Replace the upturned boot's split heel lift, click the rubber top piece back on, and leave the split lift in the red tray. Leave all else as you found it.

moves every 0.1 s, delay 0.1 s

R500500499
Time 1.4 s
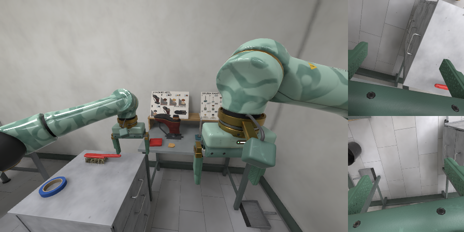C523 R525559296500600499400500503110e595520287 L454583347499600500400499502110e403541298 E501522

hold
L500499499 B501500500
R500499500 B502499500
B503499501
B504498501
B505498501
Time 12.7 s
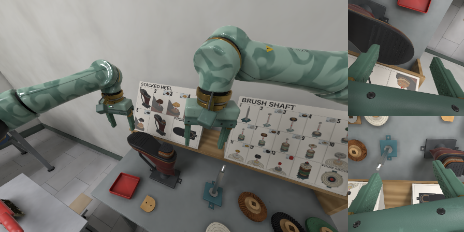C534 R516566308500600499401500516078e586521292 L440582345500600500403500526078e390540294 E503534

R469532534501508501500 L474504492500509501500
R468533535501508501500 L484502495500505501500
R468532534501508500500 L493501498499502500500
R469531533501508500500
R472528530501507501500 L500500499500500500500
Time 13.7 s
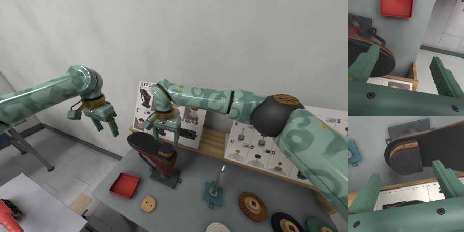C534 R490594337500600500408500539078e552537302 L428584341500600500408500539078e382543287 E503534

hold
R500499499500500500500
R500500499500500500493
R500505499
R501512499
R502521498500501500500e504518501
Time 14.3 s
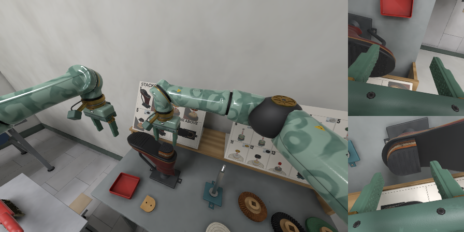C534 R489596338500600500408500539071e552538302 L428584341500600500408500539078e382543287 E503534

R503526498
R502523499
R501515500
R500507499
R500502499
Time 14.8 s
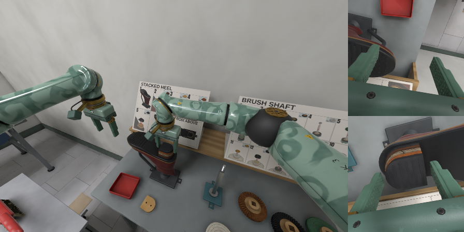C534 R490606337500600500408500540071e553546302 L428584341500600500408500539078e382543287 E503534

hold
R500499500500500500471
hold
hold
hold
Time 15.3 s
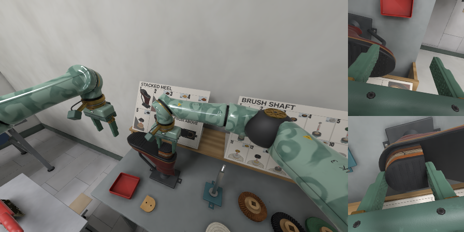C534 R490607337500600500408500540057e552546302 L428584341500600500408500539078e382543287 E503534

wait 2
R500496499
R500492499 L501499500
R499485499 L505500499
R501480498 L511502498
R507475493 L521506498
R516472486 L531508498e515506513
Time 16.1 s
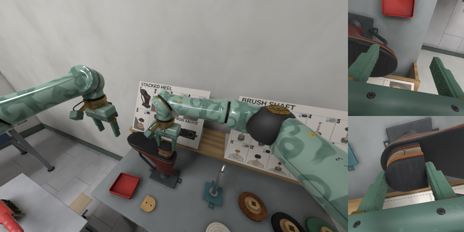C534 R490603337500600500408500540057e553543302 L429584341500600500408500539078e383543288 E503534

R527476475 L542510497
R536484467 L548511497
R541489462 L551513496
R541490462e548498490 L551513497
R540490462 L551513497
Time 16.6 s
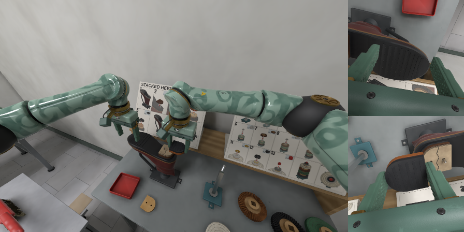C534 R504592324499600501408499540057e572537300 L451591340500600500408500539078e394546297 E503534

R540491462 L551513497
R541490462 L550512496
R540490462499500499500 L549512496
R536491466 L545511497e537509511
R530493471 L537509498
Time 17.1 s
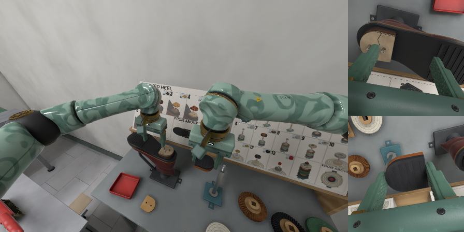C534 R522587307499600501408499540057e596535291 L475597338500600500408500539078e414548306 E503534

R521495479 L525506499
R513497487 L515504499
R506498494 L507502499
hold
hold
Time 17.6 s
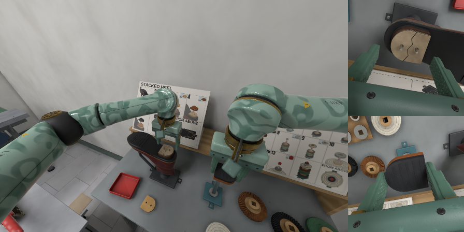C534 R534584296500600500408500540057e605534284 L490600338500600500408500539078e424551308 E503534

hold
hold
L498503499500501500495
L497508498
L496514498
L496517498
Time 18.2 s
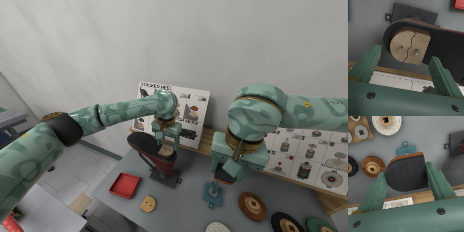C534 R534584296500600500408500540057e605533284 L489602337500600500408500540073e424552308 E503534

R500500499 L498514499
L499510499
hold
L500501499
hold
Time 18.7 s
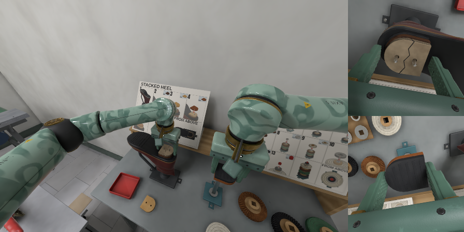C534 R534584295500600500408500540057e605534284 L488608337500600500408500540073e423556307 E503534

L500500500500500500471
hold
hold
hold
L500499499
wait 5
L499494500
L499487499
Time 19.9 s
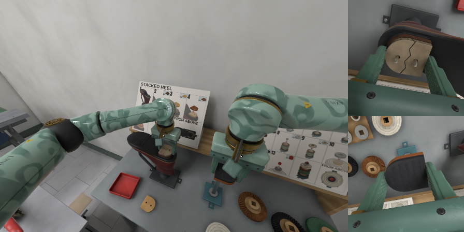C534 R534584295500600500408500540057e605534284 L488608337500600500408500540059e423556307 E503534

L498477498
L494471493
L482476479
L472486464e464491491
R499499499 L466495456e459497487
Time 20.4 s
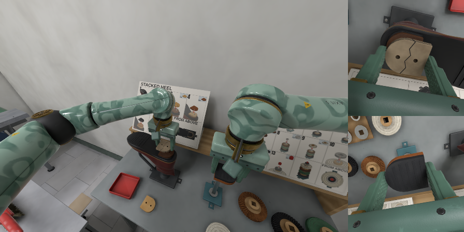C534 R534584295500600500408500540057e605534284 L485598333500600501408500540059e418549307 E503534

L464499454
L463502454
L462505456
L461513463
L460523471
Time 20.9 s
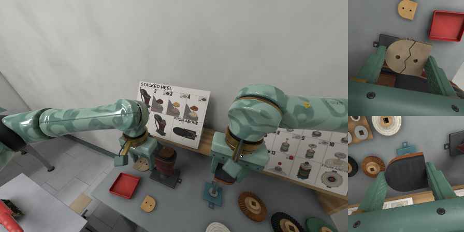C534 R534584295500600500408500540057e605534284 L467598311500600502408500540059e396547298 E503534

L462534485
L466542498e473530471
L472546510
L477547518
L479548522
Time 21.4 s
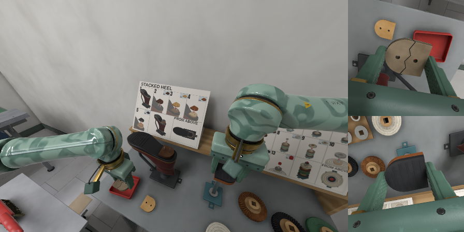C534 R534584295500600500408500540057e606534284 L449616306500600500408500540059e380559284 E503534

L480548524
L480547524
L480547523
L482542521
L485536518
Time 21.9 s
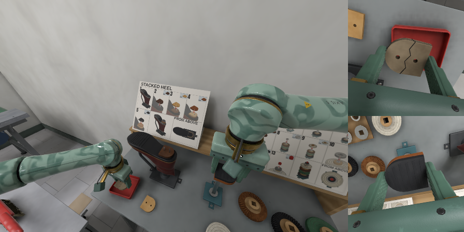C534 R534584295500600500408500540057e605533284 L439639316500600499408500540059e380571279 E503534

L490526513
L494516509
L498506505
hold
hold
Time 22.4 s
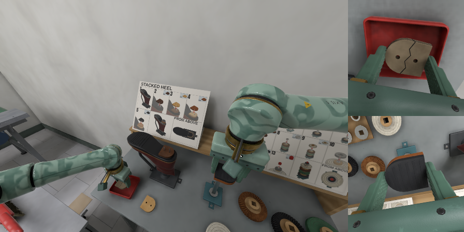C534 R534584295500600500408500540057e605533284 L433653323500600499408500540059e382576278 E503534

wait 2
L500504499
L500509499
L500513500
L500515501
L500513500
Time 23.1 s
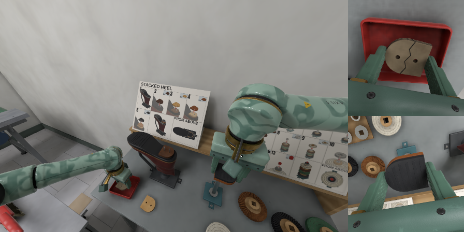C534 R534584295500600500408500540057e605534284 L433657324500600500408500540059e383577278 E503534

L500509499501500500500
hold
L500501499
hold
hold
L500500500500500500510
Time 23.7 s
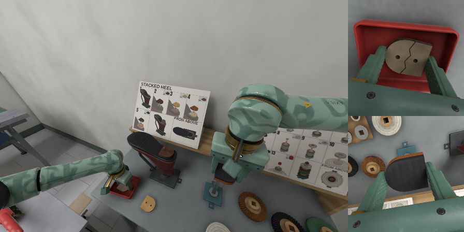C534 R534584295500600500408500540057e605534284 L433661323500600500408500540059e384579278 E503534

L500499500500500500508
hold
hold
L500495500
L500488500
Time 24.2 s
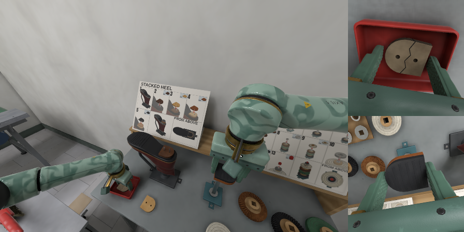C534 R534584295500600500408500540057e605534284 L433661323500600500408500540067e384579278 E503534

L500477499
L503469498500500500511
L514470491
L528476482499501500500
L539486475
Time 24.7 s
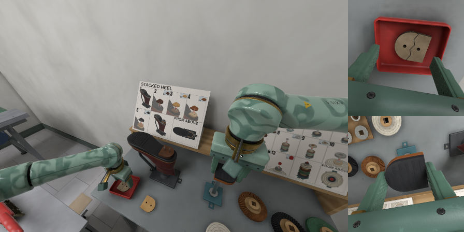C534 R534584295500600500408500540057e605534284 L437648321500600500408500539078e381574278 E503534

L544496473499502500500
L545503472500502500500
L544506472500502499500
L538510475
L530513480499501500500
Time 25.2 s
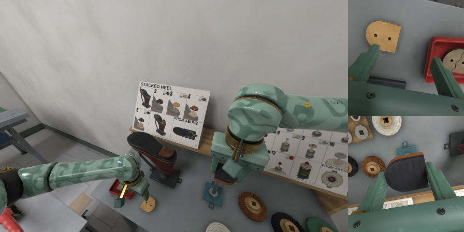C534 R534584295500600500408500540057e605533284 L459648307500600500409500542078e390579284 E503534

L520512487500501500500
L512508492
L505504496
hold
hold
